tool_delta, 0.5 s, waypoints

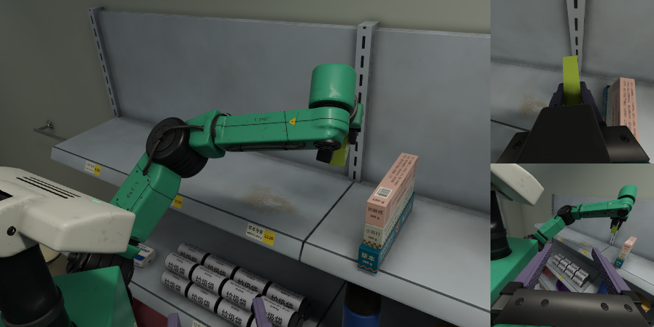R -57 360 298, -14 7 99, 99 -3 14, 80. L 168 384 746, 23 71 67, 94 0 -33, 29. Camera 1810, -4 50 87, 100 7 0

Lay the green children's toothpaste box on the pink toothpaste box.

R500500499500500500500 L473597444478500521490
